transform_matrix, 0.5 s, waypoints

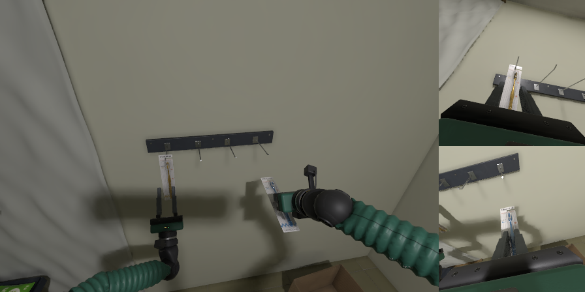R 582 -284 122, 79 0 -61, 0 -100 0, 15. L 715 105 83, 71 1 71, 3 -100 -2, 40. Base. Head -8 28. Camera 124 -14 578, 87 -12 -47, -14 -99 0
right matrix: 0.614 0.002 0.789 0.582 0.004 -1.000 -0.001 -0.284 0.789 0.004 -0.614 0.122; gripper: 0.015
left matrix: -0.708 0.035 0.705 0.715 -0.041 -0.999 0.008 0.105 0.705 -0.024 0.709 0.083; gripper: 0.040
base: 0.000 0.000 0.000
head: -0.141 0.490

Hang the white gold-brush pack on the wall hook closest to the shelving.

right matrix: 0.303 0.010 0.953 0.606 0.014 -1.000 0.006 -0.231 0.953 0.011 -0.303 0.118; gripper: 0.010
left matrix: -0.237 0.068 0.969 0.670 -0.010 -0.998 0.068 0.173 0.971 0.006 0.238 0.065
